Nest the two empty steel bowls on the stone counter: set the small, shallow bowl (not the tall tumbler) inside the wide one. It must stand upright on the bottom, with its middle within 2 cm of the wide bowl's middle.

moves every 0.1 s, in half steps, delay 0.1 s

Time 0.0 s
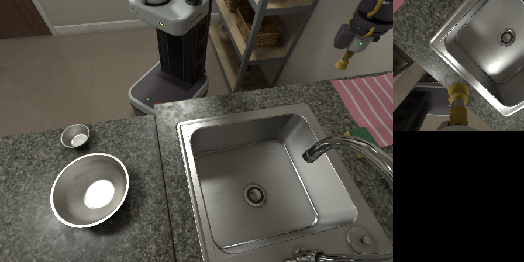C559 R587581345511599502468506406040e569542364

hold
R485502499497502497500
R461506498489506494500
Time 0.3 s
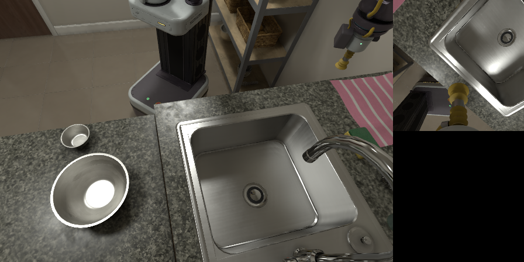C559 R586582345512599502467505406040e568542364

R433510498481510490500
R411512498475514486500
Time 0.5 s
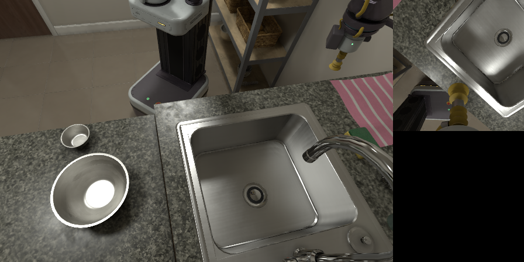C559 R580583345515599495464501407040e560543367

R395516495471516485500
R393518496469516486500
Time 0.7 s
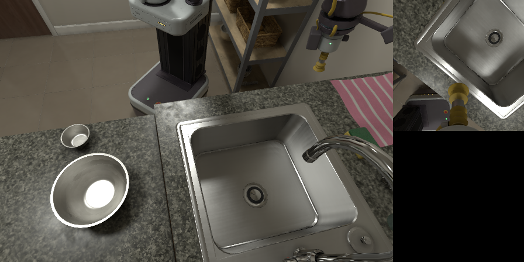C559 R570584344520597484459494409040e548546372

R393518496469516486500
R393518496469516486500
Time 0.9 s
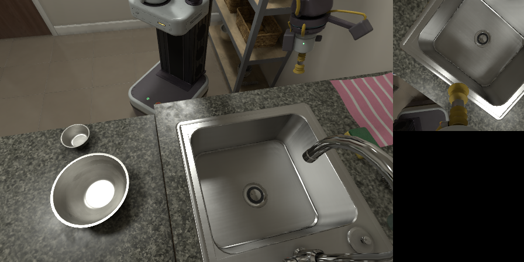C559 R559586344523593472453486413040e536550378

R395520495469516486500
R397522494467518487500
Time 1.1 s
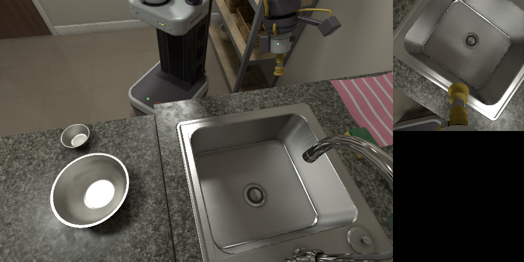C559 R548588343526588461447479418040e525554384

R397522494468518489500
R398522496469518491500
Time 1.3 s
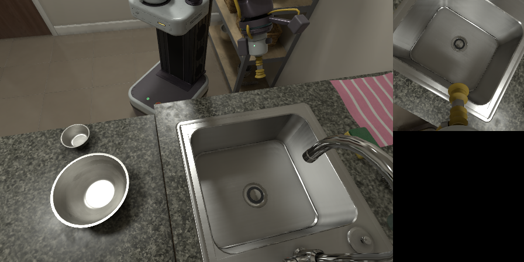C559 R537590343527582449441472424040e515559389

R396524497469518491500
R395524495469518491500
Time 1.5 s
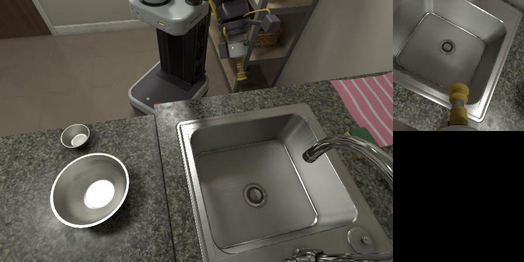C559 R526593342526575439435466432040e506565394

R395524495471518492500
R397526494474518495500
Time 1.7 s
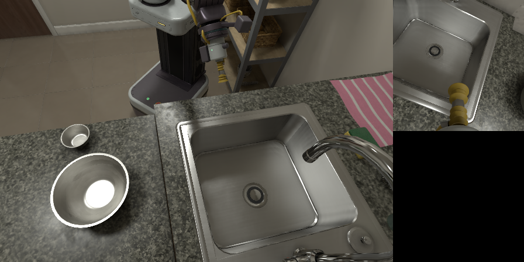C559 R516595342524567430430462439040e497571399

R395528495481518496500
R395528495489516500500
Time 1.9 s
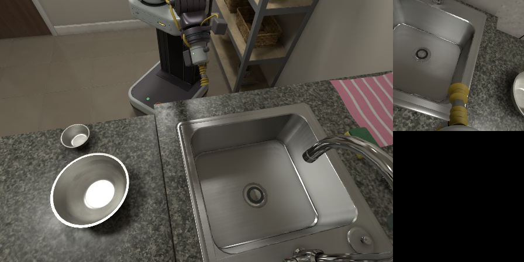C559 R505598342520561424426459447040e489576402

R395530495496516501500
R396530497500516500500
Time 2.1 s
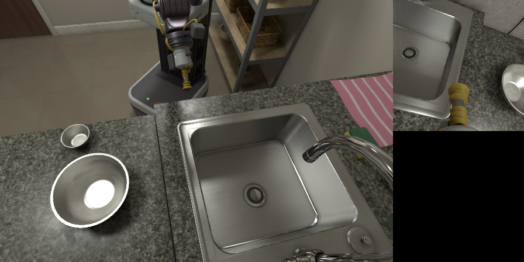C559 R494601341516560421423457452040e481579403

R396532497506516500500
R395534495511516502500
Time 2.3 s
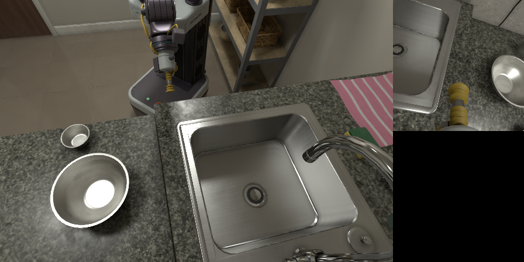C559 R483605341512561422420459456040e474581403

R397536494520516503500
R397536494527516503500
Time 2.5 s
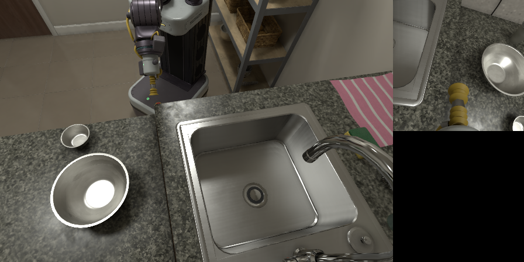C559 R472608340507566425419461458040e467583401

R397536494533516502500
R400538495535514502500
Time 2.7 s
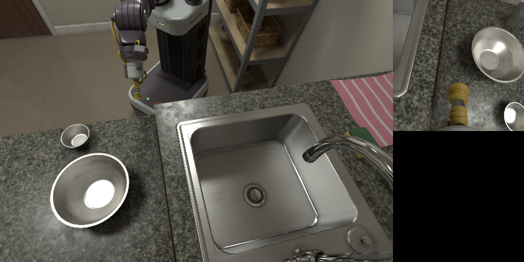C559 R462612340503574433416465458040e460582396

R400540495535514502500
R402542495534516500500
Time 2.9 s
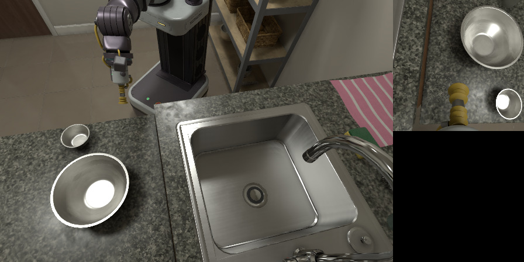C559 R451616339500582442414470458040e452582391

R402544495534516500500
R402548497535514497500
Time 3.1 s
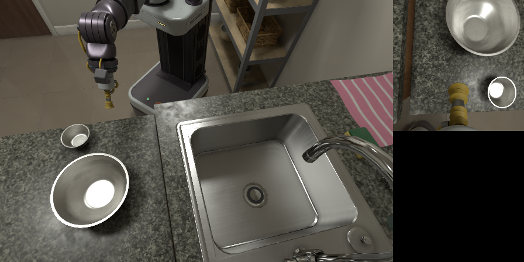C559 R441621339497588453412475460040e444584386

R404552496535514497500
R406556495535514497500
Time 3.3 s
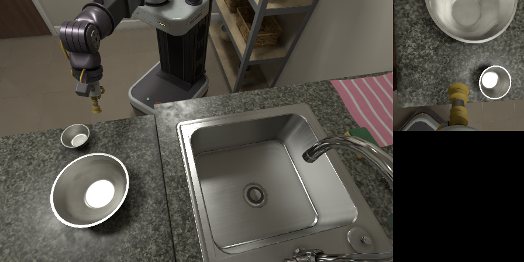C559 R431626339496593465410482461040e436586380

R411560496535514495500
R413564497535512495500
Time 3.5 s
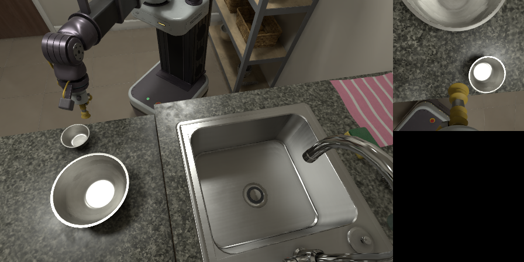C559 R422632338496597476408488464040e428589374

R426566496532510494500
R443560496526508494500
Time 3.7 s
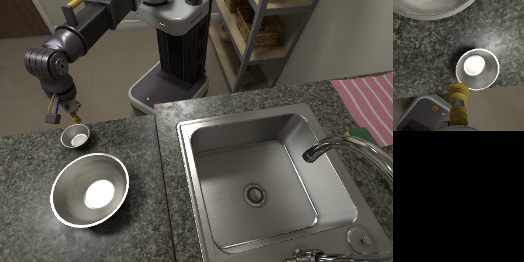C559 R414639338498599488406494466040e420594368

R461550498520506497500
R477538500515504499500
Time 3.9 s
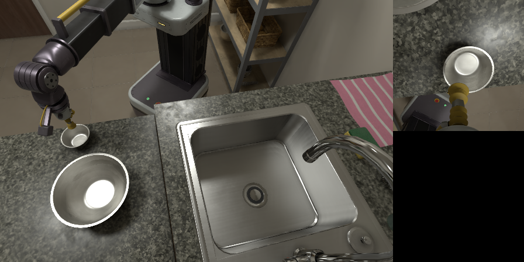C559 R409645337499600496405498468040e415599364

R489524500510502498500
hold
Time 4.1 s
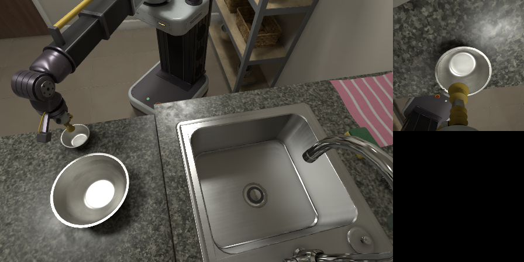C559 R408648337500600500405500469040e414601362

hold
R500500500
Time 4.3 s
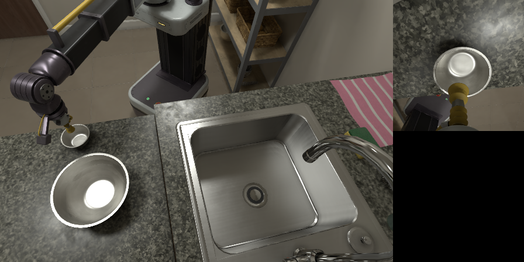C559 R408648337500600500405500469040e414602361

hold
R496512501
R494532502
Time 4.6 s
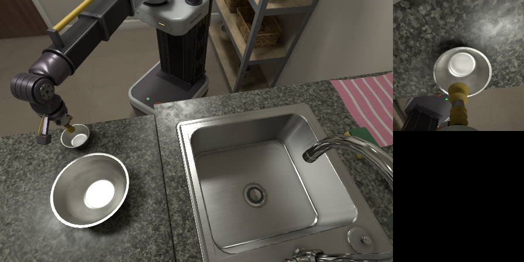C559 R408648337500600500405500469040e413602362

R493554503
R493570505
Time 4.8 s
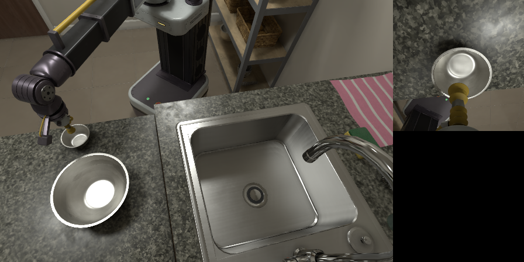C559 R407652338500600500405500469040e413607362

R493566505498502501500
R496554501
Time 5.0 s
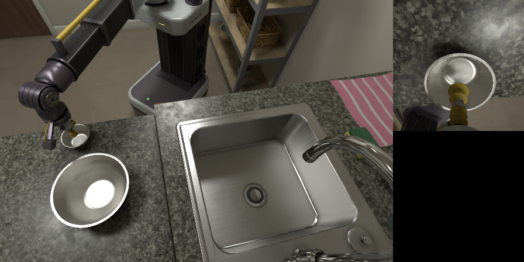C559 R406660338500600500405500469040e412613363

R498538501
R500526500500500500460
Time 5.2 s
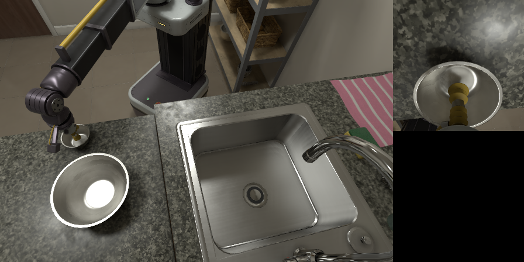C559 R406665338500600499405500470040e412617363

R500514500
R500508500
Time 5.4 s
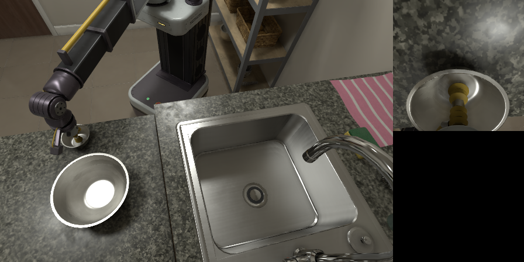C559 R406667338500600500405500470040e412619363

hold
R500502500
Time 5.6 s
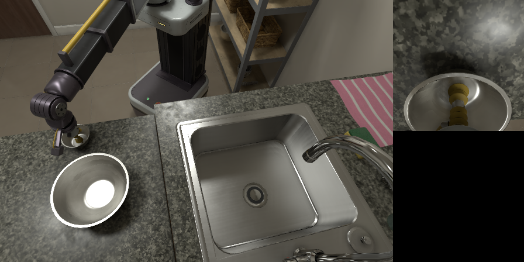C559 R406668338500600499405500470000e412619363

hold
hold
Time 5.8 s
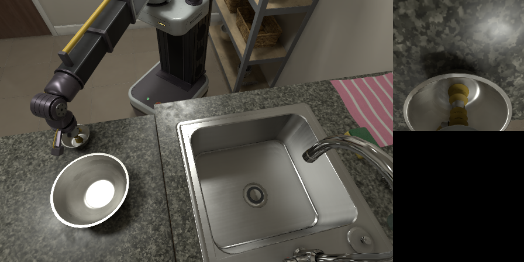C559 R406668338500600499405500470000e412619363

R500482500
R500458500
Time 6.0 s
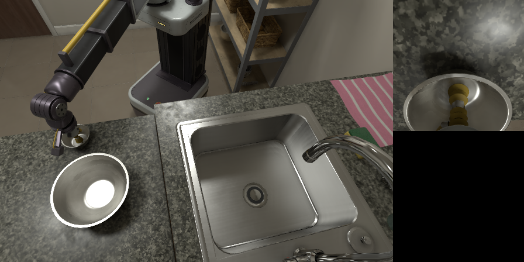C559 R406668338500600499405500470000e412618363

R501428497
R502408495500498500500
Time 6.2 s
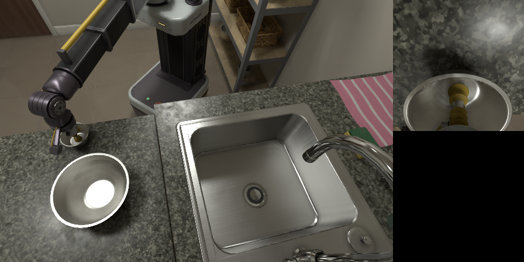C559 R406662338500600499405500470000e412612363

R508400486
R515404477502496499500
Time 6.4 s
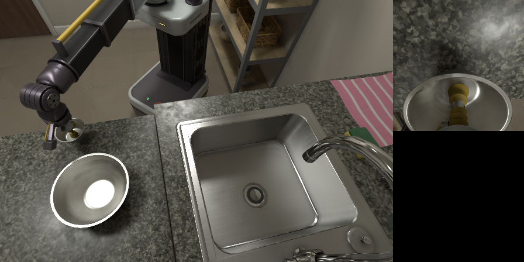C559 R406652338500600499405500469000e413603362

R526420456502494499500
R538438436500494500500
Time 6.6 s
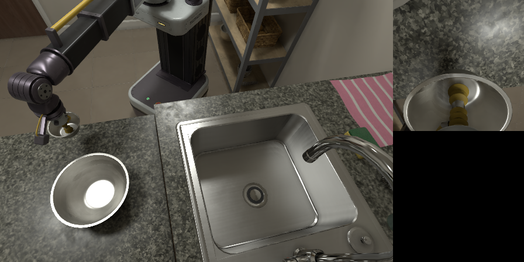C559 R408643335500600500405500468000e415595357

R547458422500492500500
R550474419500492500500
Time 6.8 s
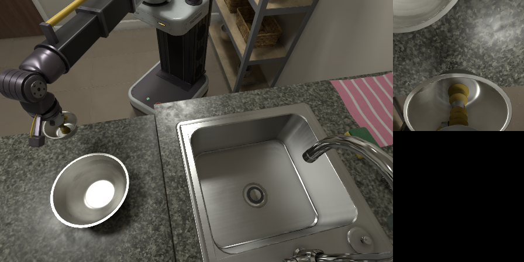C559 R412637327500600500406500466000e419591350

R551490414499490498500
R553498414499492498500
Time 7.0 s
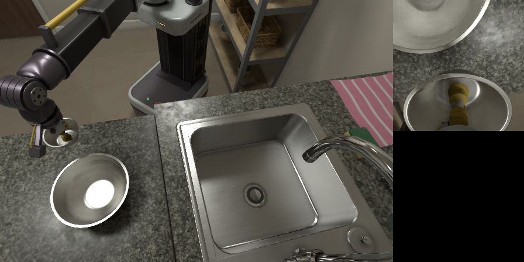C559 R417635319500600500407500463000e423590341

R554504413500492500500
R553508415500492500500
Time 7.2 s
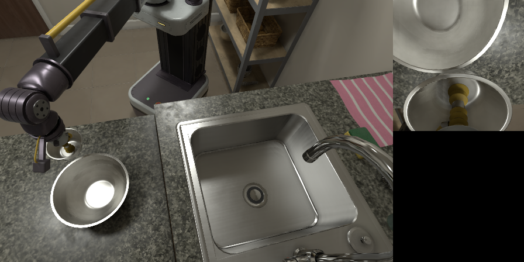C559 R423635310500600500408500460000e428590332

R544512425500492500500
R535514441
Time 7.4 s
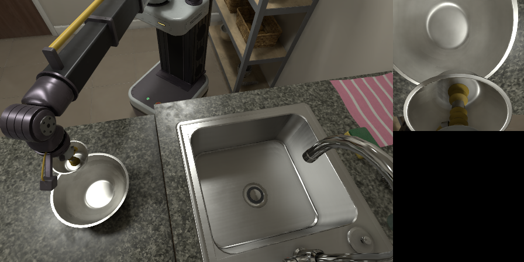C559 R428636301500600500410500457000e432591324

R524514461500496500500
R516516475
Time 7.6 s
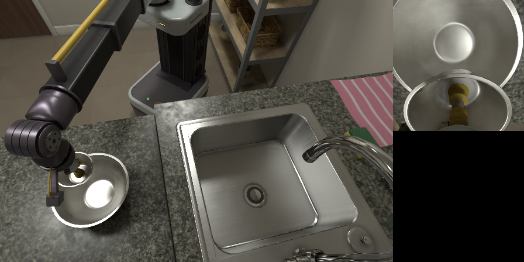C559 R432637295500600500410500456000e435592319

hold
hold
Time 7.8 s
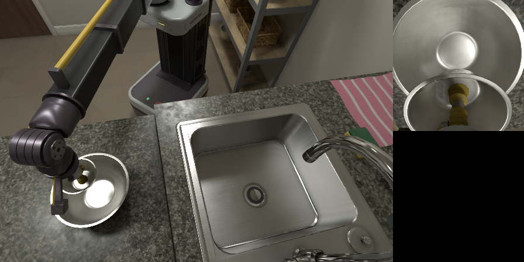C559 R433639293500600500411500455000e435593318

hold
R500500500
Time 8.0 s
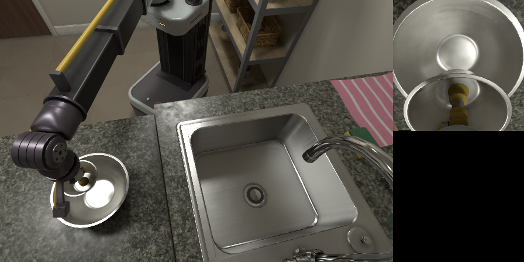C559 R433639293500600500411500455000e435593318

R500506500
R499530498
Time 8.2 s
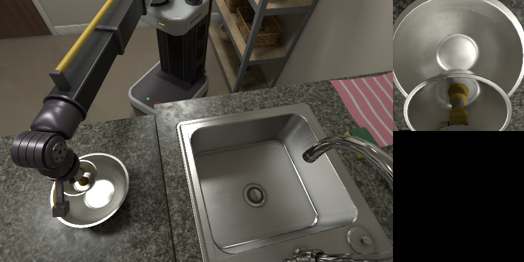C559 R433639293500600500411500455000e435594318

R501558497
R501586497
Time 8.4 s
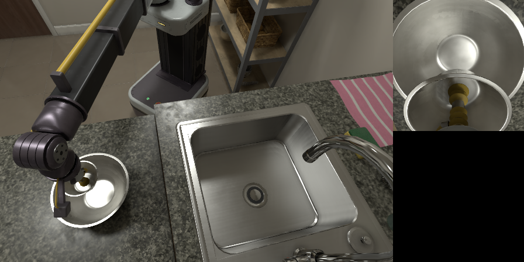C559 R433643293500600500411500455000e435599317

R502594499
R500586500498500501500
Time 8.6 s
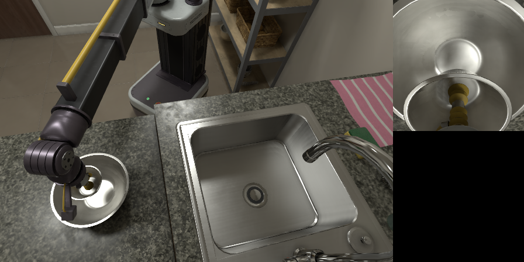C559 R433653293500600500411500455000e435608317

R500566500
R500544500
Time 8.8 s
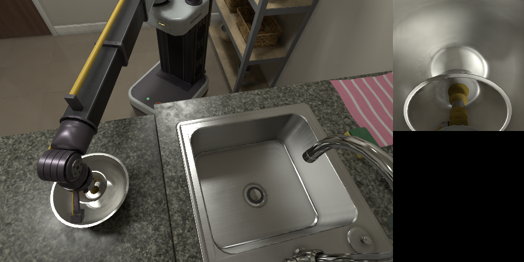C559 R433661293500600500411500455000e436614318

R500530500
R500518500
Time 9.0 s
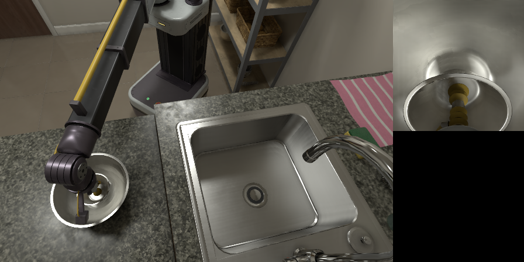C559 R433665293500600500411500455000e436617318

R500508500
hold
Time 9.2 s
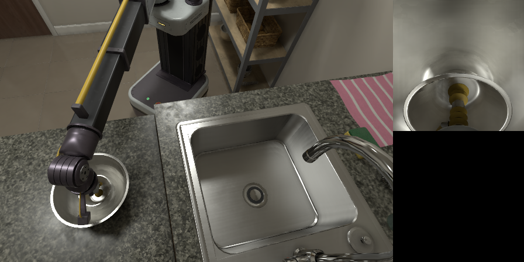C559 R433667293500600500411500455000e436618318

hold
R500504500500500500530
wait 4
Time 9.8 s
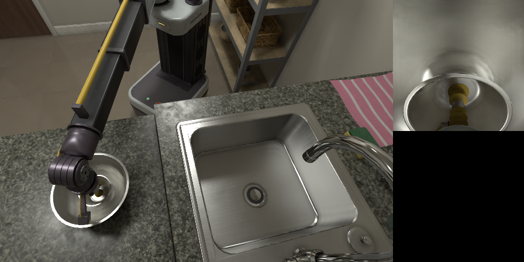C559 R433667293500600499411500455000e436618318

hold
hold
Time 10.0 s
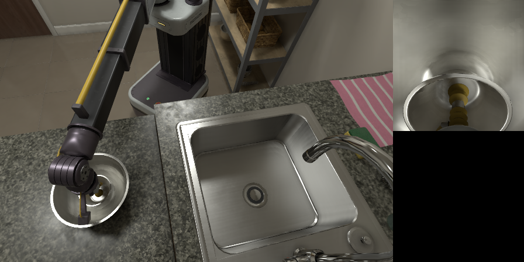C559 R433667293500600500411500455040e436618318

hold
R500488500
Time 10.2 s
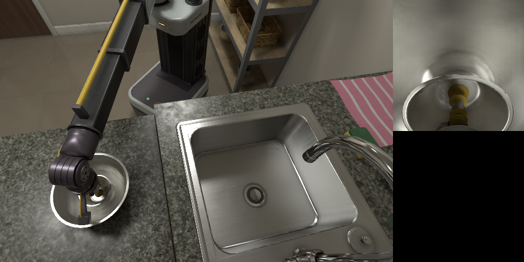C559 R433667293500600500411500455040e436618318

R500468500
R501448502496500500500
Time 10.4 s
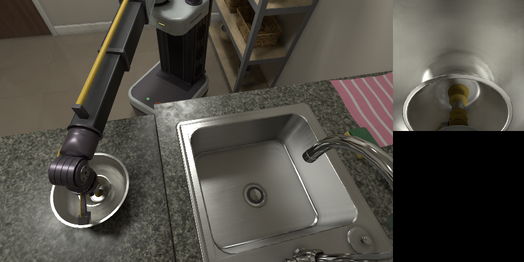C559 R433666293500600500411500455040e436616318

R500434506485500501500
R500432511475502501500
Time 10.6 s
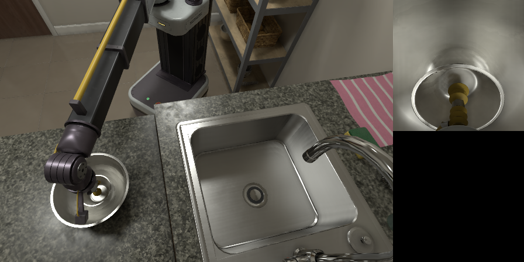C559 R433660293500600497411499455040e436610320

R501434515468502501500
R500442517465500503500
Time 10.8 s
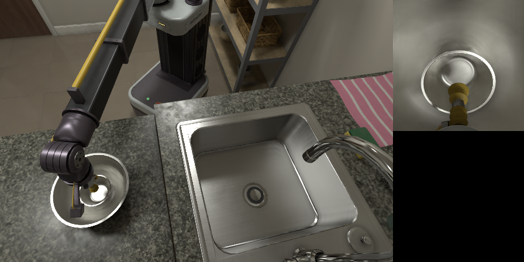C559 R433652294499599487410494456040e436605327

R501444519463500504500
R502446523463500504500
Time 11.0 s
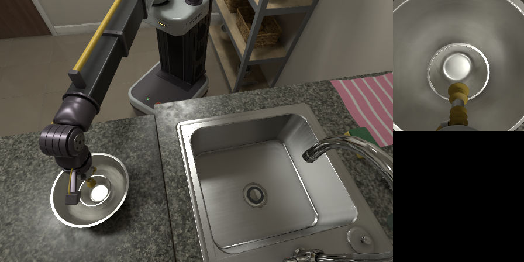C559 R433647296498597475411487457040e437601335

R502448527463500504500
R503450531463500504500
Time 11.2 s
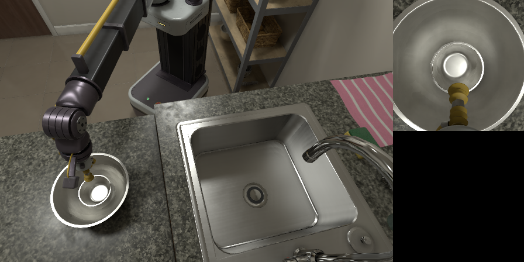C559 R434641298497593462411480459040e438598344

R503452535463500504500
R504458539465500503500
